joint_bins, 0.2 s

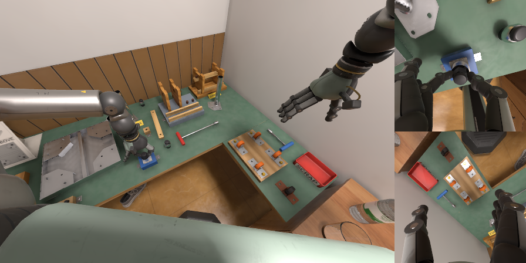R joints -26 138 36 110 -73 39 53, 479 -317 345, 0 0 -100, 0 100 0, 126, tips 0 -75 145, 23 74 147, 0 74 147, -23 74 147. L joints 106 61 -123 125 -70 -4 -107, 405 304 79, 0 0 -100, 21 -98 0, 23, tips 0 21 145, 23 -79 144, 0 -20 147, -23 -86 142. Torso joints 699. Base. Camera 129 9 658, 61 7 -79, 11 -99 0

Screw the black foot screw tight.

128 128 128 128 128 128 128 255 128 128 128 128 128 128 128 128 128 128 128 128 128 128 128 128 128 128 128 49 128 132 129 128 127 128 128 122 130 128 129 128 128 128 128 128
